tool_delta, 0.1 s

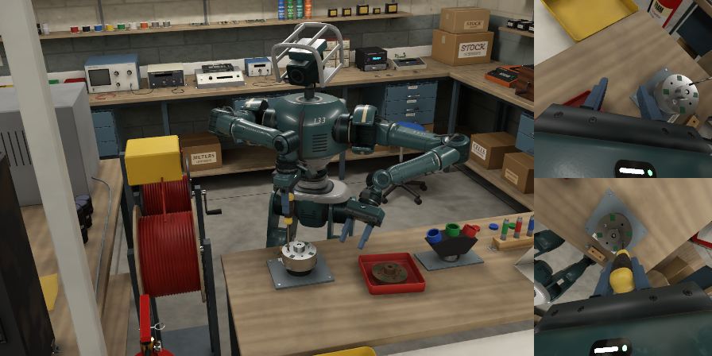R 41 718 1356, 0 100 0, -40 0 -92, 29. L 228 807 1291, -45 70 -55, -77 0 63, 52. Base. Camera 962, -1 42 91, 100 3 0

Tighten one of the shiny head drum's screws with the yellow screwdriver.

R500500498500500493471 L500500501 B500500500
